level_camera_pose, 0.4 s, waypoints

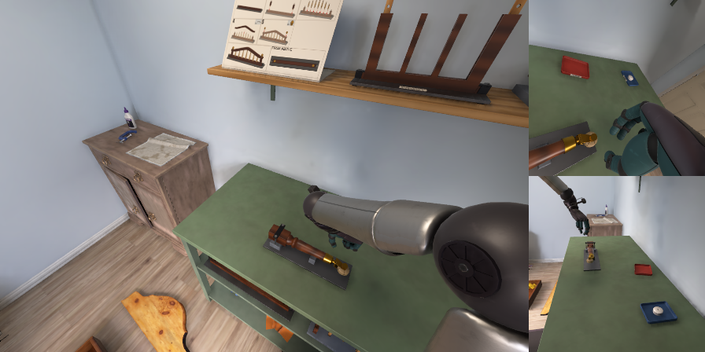R 244 591 385, 0 100 0, 99 0 14, 24, tips 16 28 124, 23 67 125, 6 67 125, -10 40 65, -21 39 58. Base. Camera 825, 0 63 78, 100 0 0
R561648346500600500599500514024t500500500i500500500m500500500r500500500l500500500 B500500500

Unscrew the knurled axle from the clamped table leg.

R573644347500600500593500464032t499495500i500504500m500503501r500500501l500500501
